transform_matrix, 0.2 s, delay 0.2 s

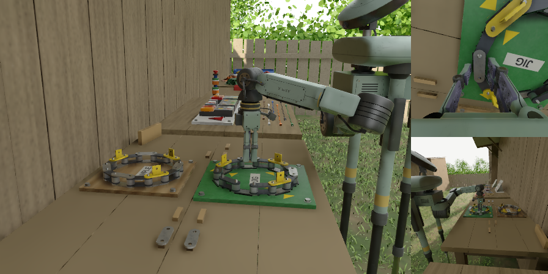R 567 154 58, 0 0 -100, -7 100 0, 34. Base. Camera 705 1310 412, 0 -97 -25, -100 0 0
matrix: -0.998 -0.069 -0.002 0.567 -0.069 0.998 0.002 0.154 0.002 0.002 -1.000 0.058; gripper: 0.034
base: 0.000 0.000 0.000

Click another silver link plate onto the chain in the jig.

matrix: -0.961 -0.277 -0.002 0.579 -0.277 0.961 0.001 0.193 0.002 0.002 -1.000 0.082
